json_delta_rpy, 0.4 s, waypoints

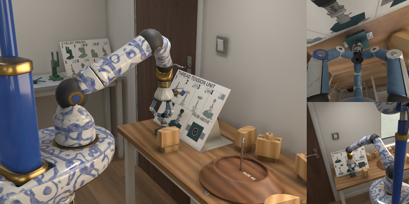R 599 -1 98, 0 1 -100, -97 -24 0, 21, tips 0 -19 132, 16 9 132, -16 9 132. Base. Camera -722 -927 719, 76 57 -32, 60 -80 0

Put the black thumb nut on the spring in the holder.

{"arm": {"position": {"x": 0.0, "y": 0.0, "z": -6.0}, "rotation": {"roll": 0.0, "pitch": 0.0, "yaw": -0.3}, "grip": 0.05, "thumb": {"thumb_x": 0.0, "thumb_y": 3.8, "thumb_z": -1.9}, "index": {"index_x": -5.7, "index_y": -3.4, "index_z": -3.5}, "middle": {"middle_x": 5.3, "middle_y": -3.2, "middle_z": -2.9}}, "base": {"forward": -0.2, "left": 0.3, "turn_left": 0.0}}
